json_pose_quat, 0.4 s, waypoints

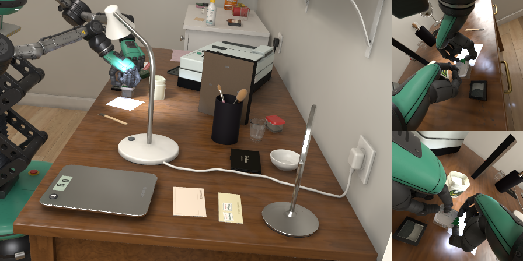R 510 -124 33, 3 7 -100, 99 -17 2, 12, tips 17 27 107, 17 64 109, 6 43 67, -10 41 60, -21 40 55. L 507 -29 39, 2 -9 -100, -47 88 -9, 0, tips 33 -78 94, 29 -110 121, 6 -40 64, -10 -38 59, -22 -37 55. Base. Camera 703 -1548 529, 4 91 -41, 100 0 9
{"right": {"position": [0.510, -0.124, 0.033], "rotation": [0.015, -0.763, -0.645, -0.034], "gripper": 0.012, "thumb": [0.017, 0.027, 0.107], "index": [0.017, 0.064, 0.109], "middle": [0.006, 0.043, 0.067], "ring": [-0.010, 0.041, 0.060], "little": [-0.021, 0.040, 0.055]}, "left": {"position": [0.507, -0.029, 0.039], "rotation": [0.001, -0.245, 0.968, -0.045], "gripper": 0.000, "thumb": [0.033, -0.078, 0.094], "index": [0.029, -0.110, 0.121], "middle": [0.006, -0.040, 0.064], "ring": [-0.010, -0.038, 0.059], "little": [-0.022, -0.037, 0.055]}, "base": [0.000, 0.000, 0.000]}

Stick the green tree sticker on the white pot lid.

{"right": {"position": [0.510, -0.124, 0.037], "gripper": 0.008, "thumb": [0.017, 0.029, 0.106], "index": [0.018, 0.060, 0.107], "little": [-0.021, 0.040, 0.054]}, "left": {"position": [0.507, -0.028, 0.037], "rotation": [0.000, -0.245, 0.969, -0.040], "thumb": [0.032, -0.078, 0.095], "index": [0.029, -0.108, 0.122]}}
